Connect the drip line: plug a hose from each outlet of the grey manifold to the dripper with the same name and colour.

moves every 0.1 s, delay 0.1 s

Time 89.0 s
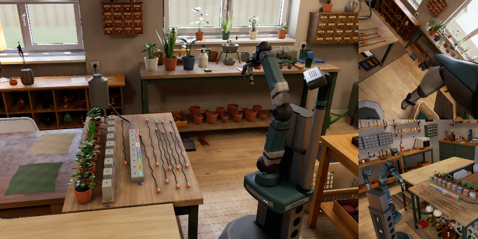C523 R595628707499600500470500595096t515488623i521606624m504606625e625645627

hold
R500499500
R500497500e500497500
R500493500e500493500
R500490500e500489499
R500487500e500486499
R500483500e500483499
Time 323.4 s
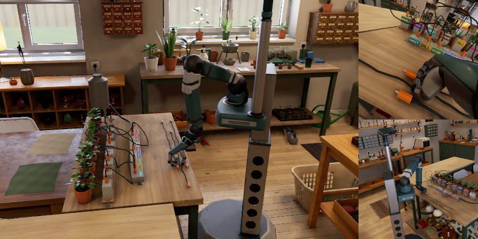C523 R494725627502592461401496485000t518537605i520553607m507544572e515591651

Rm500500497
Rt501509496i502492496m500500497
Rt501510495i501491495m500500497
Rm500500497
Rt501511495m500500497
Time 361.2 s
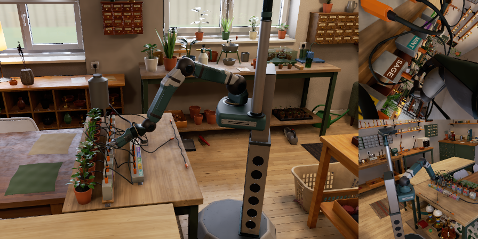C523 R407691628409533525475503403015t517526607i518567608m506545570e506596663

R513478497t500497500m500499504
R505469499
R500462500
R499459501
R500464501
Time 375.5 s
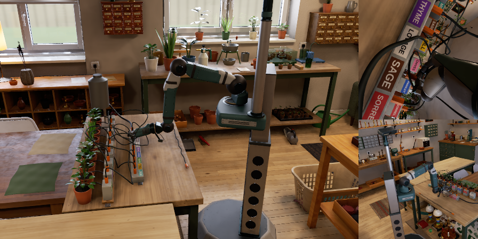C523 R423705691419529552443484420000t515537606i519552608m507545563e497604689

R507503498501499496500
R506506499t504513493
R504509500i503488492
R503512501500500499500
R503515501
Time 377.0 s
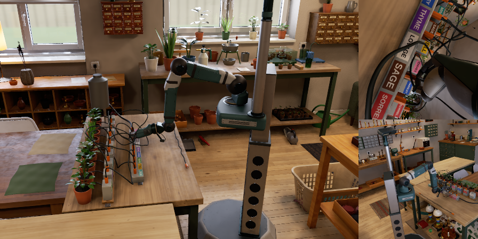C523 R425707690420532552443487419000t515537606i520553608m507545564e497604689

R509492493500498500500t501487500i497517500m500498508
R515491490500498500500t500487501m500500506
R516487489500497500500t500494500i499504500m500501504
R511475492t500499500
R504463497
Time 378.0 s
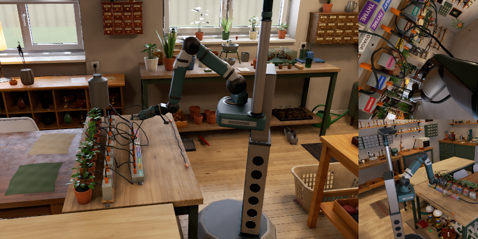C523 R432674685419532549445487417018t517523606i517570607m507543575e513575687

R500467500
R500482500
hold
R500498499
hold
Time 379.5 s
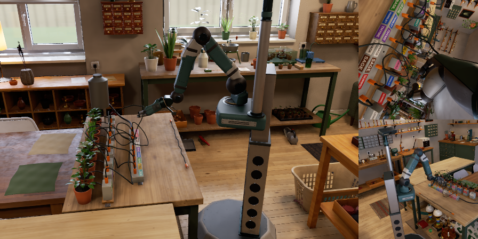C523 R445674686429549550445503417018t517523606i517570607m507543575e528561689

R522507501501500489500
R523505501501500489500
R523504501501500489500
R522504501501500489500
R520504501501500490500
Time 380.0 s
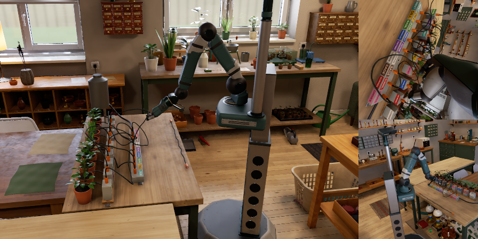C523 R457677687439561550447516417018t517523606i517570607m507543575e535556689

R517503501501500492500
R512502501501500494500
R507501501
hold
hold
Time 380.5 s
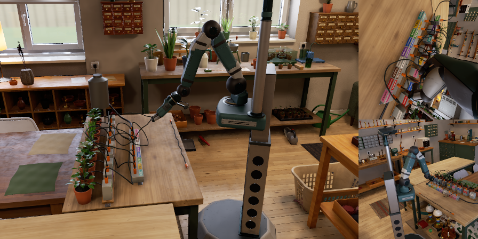C523 R463679687445566551449521417018t517523606i517570607m507543575e539554690

hold
hold
hold
hold
hold
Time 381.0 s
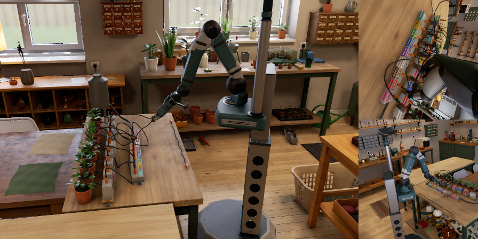C523 R462679687445566551449521417018t517523606i517570607m507543575e539554690

hold
hold
hold
R504500496497502499500
R508499490492504498500
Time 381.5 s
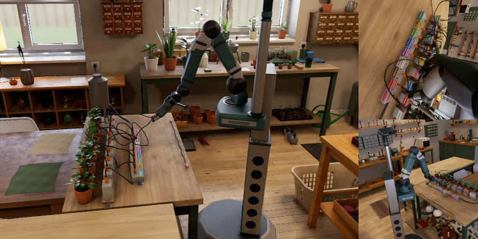C523 R463679687445566551448521417018t517523606i517570607m507543575e539554690

R512499483488507497500
R514499478484510495500
R514499471480512494500
R513498466478514493500
R514499462477515492500
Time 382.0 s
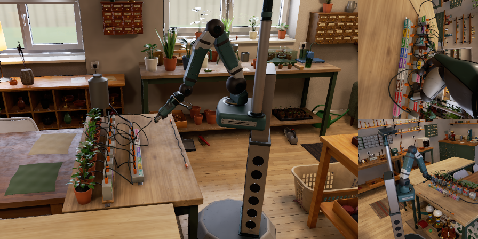C523 R470679676458582538436503423018t517523606i517570607m507543575e543552688

R515500459476515491500
R519507454477514490500
R522514450478511490500
R526522449482507490500
R528527451485504491500
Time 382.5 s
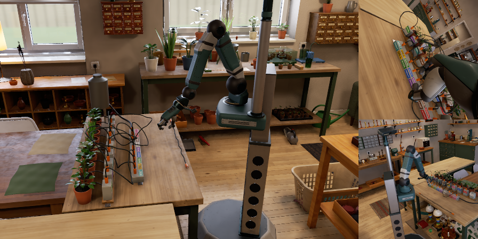C523 R480683652480598509419489443018t517523606i517570607m507543575e544553682

R532531454487502492500
R534533459488502492500
R533537469489503492500
R530540480491505492500
R525539492492506493500
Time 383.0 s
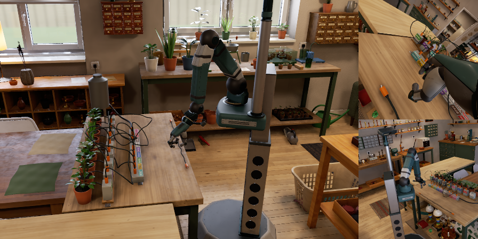C523 R497701632495599489414490450018t517523606i517570607m507543575e534563665

R520536500493507494500
R517530505494507495500
R513525506496506496500
R507520504497505497500
R503515501498503498500
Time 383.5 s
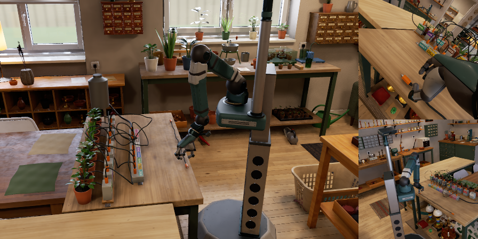C523 R506718632503598478408495462018t517523606i517570607m507543575e522581652

R501508500499502499500
hold
hold
hold
R499507499t501505500i501495500
R499514499
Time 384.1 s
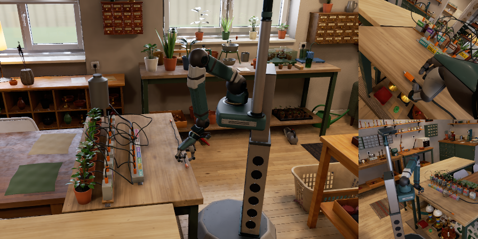C523 R506720632504597477407495464018t517523606i517570607m507543575e521584651

R499514499
R500508500i500495500
R501502501500500500500t500501500
Rt500502500i500495500
R500500500t500503500i501495500
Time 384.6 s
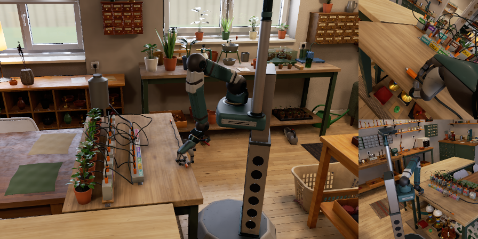C523 R506725632504597477407495464009t518529606i518563607m507543575e518589649

Rt500504500i501495500
Rt500504500i501495500
Rt500503500i500495500
Rt500503500i500495500
Rt500503500i500495500
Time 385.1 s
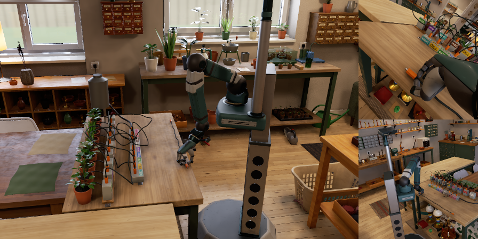C523 R506725632504597477407495464001t518534606i519556608m507543575e518589649

Rt500501499i500498499m500500499
Rt501508496i502492496m500500497
Rt502514492i503487491
Rt502515492i503486491m500500497
Rt501511495i501490494m500500497
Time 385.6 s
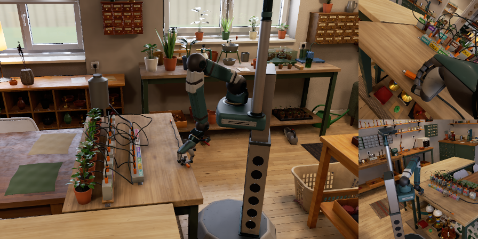C523 R506725632504597477407495464000t518536606i520552608m507543572e518589649

Rt501507497i501493496m500500497
Rm500500497
Rt501508496m500500497
R500499500m500500497
R499492500501498502500
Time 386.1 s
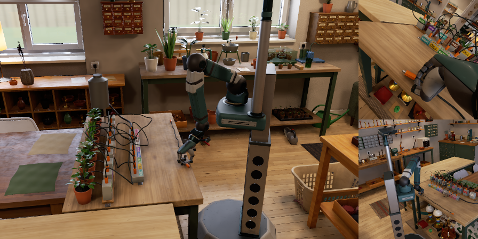C523 R506725632504597477407495464000t517536606i519552608m507544568e518589649

R498483500502496504500m500500497
R493473499503493507500
R488465496504491509500
R480456490505489511500m500501498
R475450488506488513500
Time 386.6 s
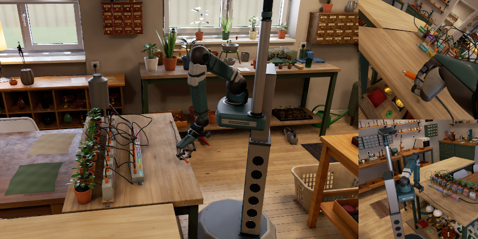C523 R503715631497598481411488455000t517536606i519552608m507544564e523579654

R472446490507488514500
R472444496507490515500
R470447506508492515500
R468450515509494515500
R466455524510496516500
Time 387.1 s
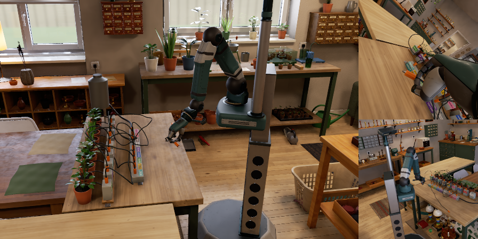C523 R488687629474596491427475437000t517536606i519552608m507545563e540558668

R466459531511498516500
R467462536512499516500t501509496i502491495
R468463539514498517500t501511495i502490494
R468469542517498519500t502512494i503488493
R466477543520498520500t502514492i503487491
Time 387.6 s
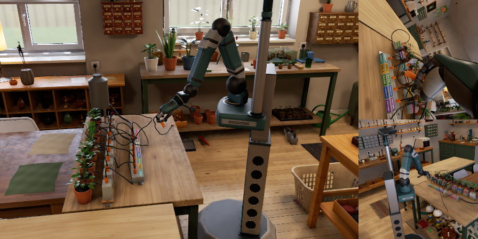C523 R470664645448585508439469427000t517536606i519552608m507545563e551550682

R457489540522498520500t502516491i503485490
R449498535523498519500t503517490i504484489
R444504532523499519500
R445509531524499518500
R450521529523500516500t502517490
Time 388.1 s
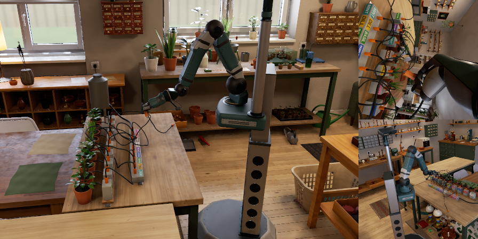C523 R442658666420549535452482414000t518536606i519552608m507545562e535557684

R457534524520500514500
R472547516514500509500
R486555508508500505500
R496554503
R499549501502500501500
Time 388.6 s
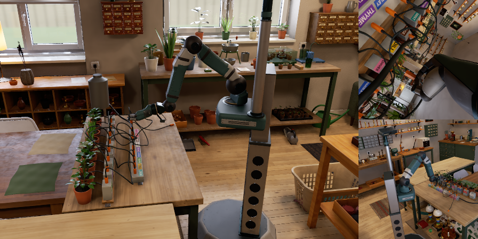C523 R426675675414524545453497412000t518536606i519552608m507545562e513575683

R500543500t502516491i503486490
R500537500501500501500t502512494i503489493m500501500
R500531500t501508496i502492495m500501499
R500525500501500501500
R500519500
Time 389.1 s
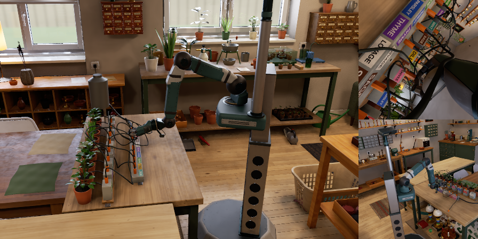C523 R426696676413522545453498412000t517536606i519552608m507545562e501595681

R500514500m500500501
R500507500
R500502500
hold
hold
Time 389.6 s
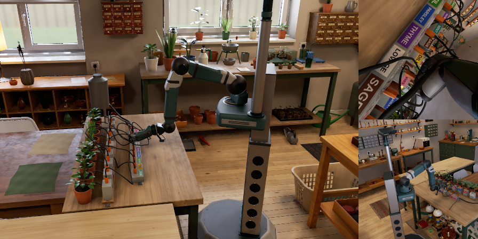C523 R426702676413521545453499412000t517536606i519552608m507545563e499601681

R500500500499500497500
R500500500497501494500
R500500500495502492500
R500501499494502491500
R500501499495502492500
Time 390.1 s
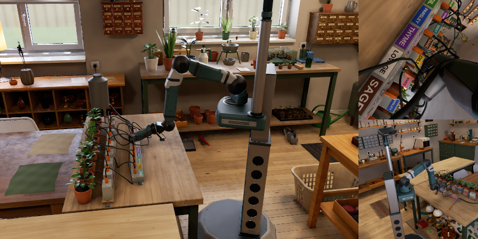C523 R426703676416529545452499412000t517536606i519552608m507545563e500598681

R500500499496501494500
R500500500498501496500
hold
hold
R500501501
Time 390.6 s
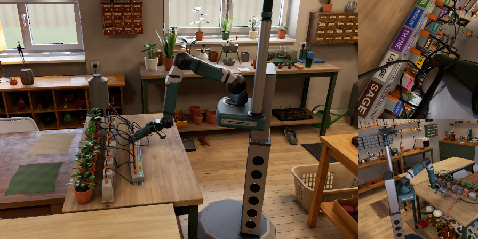C523 R426704675420539545451498413000t517536606i519552608m507545563e502594681

R500503501499500501500
R500504501
R499504500
R500505500500500500500
R500505500
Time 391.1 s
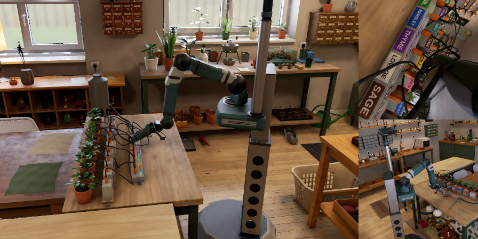C523 R426705675420539545450497413000t517536606i519552608m507545563e501596681

R500505501t501510495i502491494
R501504501t502511494i502489493
Rt503513493i503488492
Rt503515492i503486490
Rt503516491i503485489
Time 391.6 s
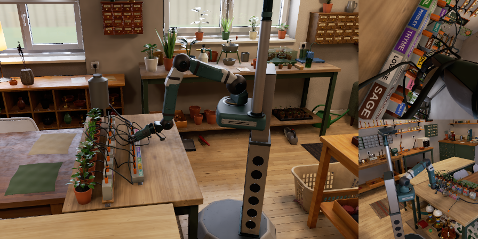C523 R425706675419539545450497413000t517536606i519552608m507546563e500596681

R501503500500500499500
R502503500499500498500t503514492i503486491
R503503500498501497500
R505503500497501496500t503513493i503487492
R505503499497501495500i503488492
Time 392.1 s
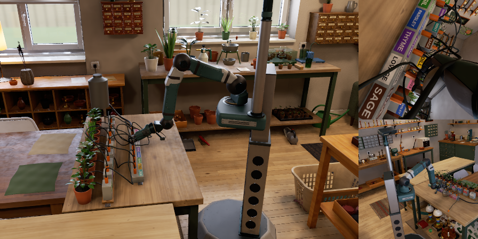C523 R426706675421541545450496414000t517537606i519552608m507546563e501596681

R504503499497501495500t503512494
R504505500497501496500
R503508500t503512494
R503511501
R503514501i503488493
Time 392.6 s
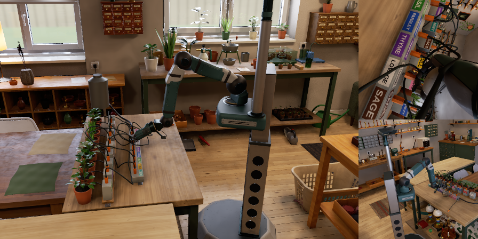C523 R427706675424548544448495415000t516537606i519553608m507546563e502593681

R503515501
R504516502
R504517502501500498500
hold
hold
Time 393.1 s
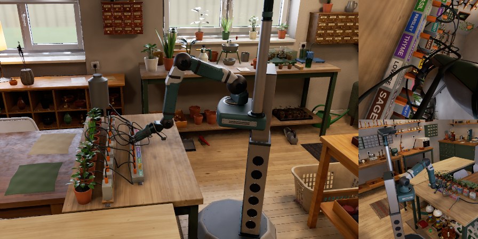C523 R427707675424547544448494415000t516537606i519553608m507546563e501595681

hold
hold
hold
hold
hold
R500504501t503511494i503489493
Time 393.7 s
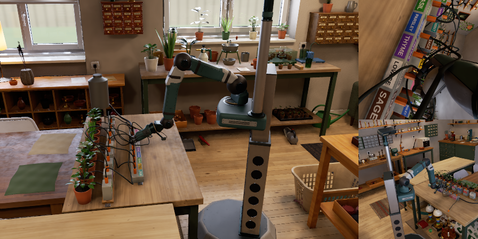C523 R427707675424547544448494415000t516537606i519553608m507546563e501595681

R499496500t502505497i501496496m500499503
R503493497501499499500t501495501i499509499m500499504
R509491494500498501500t500488500i498517499m499499510
R515490490500498501500i498518500m499499508
R517487489500497500500t500491500i498514500
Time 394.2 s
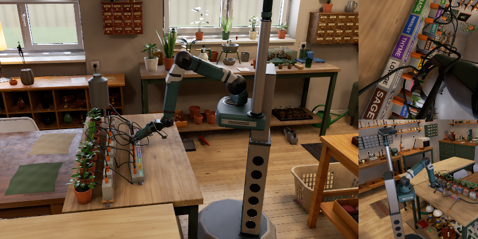C523 R429705674424549543449496414005t517532607i518560607m507544568e503592681

R512478493i499509500m500500503
R505467497499500499500t500499500i499506500
R501455500498501498500i500502501
R500446501497502498500i500497501
R503441507494504496500i500495500
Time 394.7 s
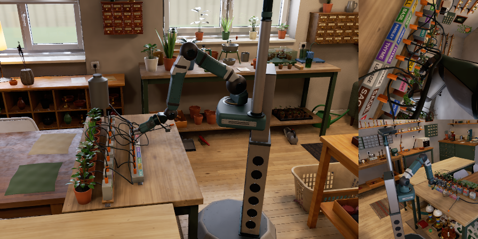C523 R434691670424550541450495413020t517524606i516575607m506544574e511578681

R507442515490508494500
R512456527486513491500i500498500
R516473536482517489500i500499500
R518486541481520489500
R518492544481521490500
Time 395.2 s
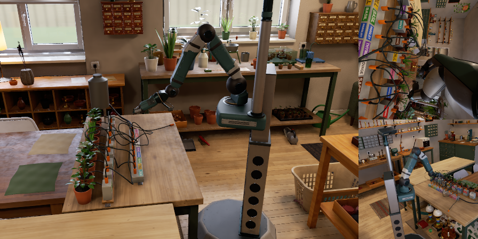C523 R439667680439567541435486426018t517524606i517570608m506544574e533557689

R520495546482522491500
R521496549483523491500
R523497552484524492500
R525498556485525494500
R527499558486525495500
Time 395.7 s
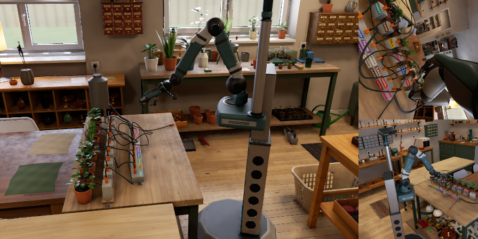C523 R452665706469590532407480468018t517524606i517570608m506544574e547550698

R527500558486526496500
R528502560487527497500
R528504561488527497500
R529510561489525498500
R529517559491524499500
